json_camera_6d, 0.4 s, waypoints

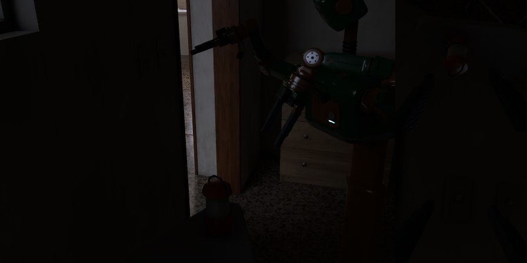R -6 -317 1583, -91 29 30, -18 37 -91, 80. L 201 10 1105, -43 86 29, 22 41 -89, 80. Camera 1608, -4 -93 -37
{"right": {"position": [-0.006, -0.317, 1.583], "rotation": [0.377, 0.881, 0.287, -0.182, 0.374, -0.910], "gripper": 0.080}, "left": {"position": [0.201, 0.010, 1.105], "rotation": [0.878, 0.312, 0.362, 0.218, 0.411, -0.885], "gripper": 0.080}}

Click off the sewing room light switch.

{"done": true}
